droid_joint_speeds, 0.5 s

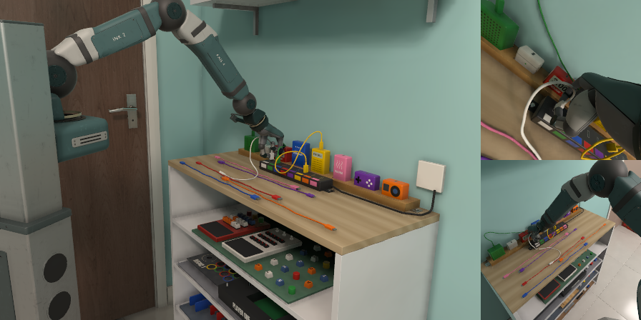R joints 33 56 86 -3 3, 639 -355 40, 7 -1 -100, 82 -57 7, 5, tips 18 33 107, 18 59 108, 6 45 63. Torso joints 712. Base. Camera -671 -816 376, 89 39 -24, 41 -91 1

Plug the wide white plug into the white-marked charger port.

[0.00, 0.01, 0.00, 0.00, 0.00, 1.00, 0.004, 0.023, -0.016, 0.004, -0.019, -0.014, 0.000, 0.000, 0.002, 0.000, 0.000, 0.000, 0.000]
